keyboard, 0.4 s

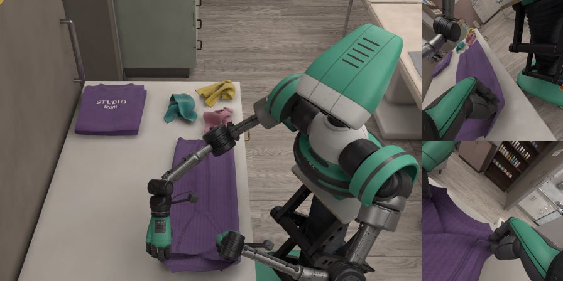R -133 1271 872, -1 100 -4, 0 -4 -100, 0, tips 15 42 124, 22 53 126, 4 51 126, -13 47 121, -28 49 109. L 83 1270 864, 1 100 -3, 1 -3 -100, 0, tips 16 -40 125, 22 -52 126, 5 -50 125, -13 -47 122, -27 -49 109. Base. Camera 2139, 1 67 74, 100 -1 0

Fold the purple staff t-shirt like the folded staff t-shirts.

R> r21 w9 k2 L> r22 w10 k1
